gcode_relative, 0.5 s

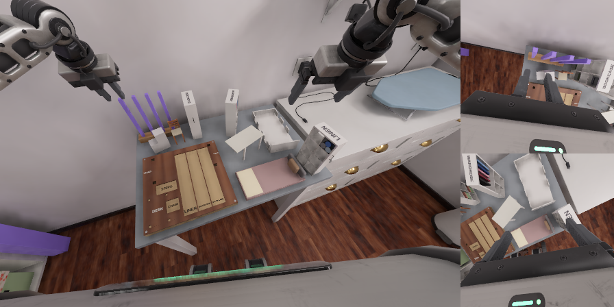R 436 -250 317, 34 0 -94, 0 -100 0, 110. L 583 321 262, 34 7 -94, 22 -98 0, 29. Base. Head -5 53. Camera 114 -6 540, 60 -5 -80, -9 -100 0

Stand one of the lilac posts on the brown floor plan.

T2 G91 G1 X39.9 Y21.3 Z-15.3 A0.0 B-0.1 C1.8 S30.0
